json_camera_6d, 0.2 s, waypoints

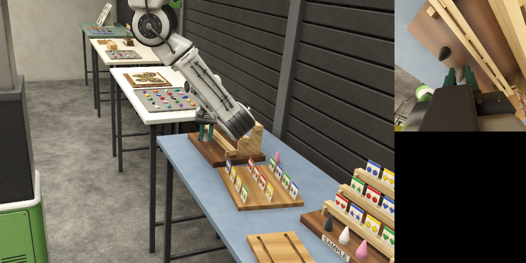R 35 26 1543, -6 92 38, 99 12 -12, 24. Base. Camera 671, 5 -92 -38
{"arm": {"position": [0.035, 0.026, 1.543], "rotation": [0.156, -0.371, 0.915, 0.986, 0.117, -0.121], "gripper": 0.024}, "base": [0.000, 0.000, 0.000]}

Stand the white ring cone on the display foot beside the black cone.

{"arm": {"position": [0.036, 0.027, 1.543], "rotation": [0.157, -0.381, 0.911, 0.986, 0.113, -0.122], "gripper": 0.001}, "base": [0.000, 0.000, 0.000]}
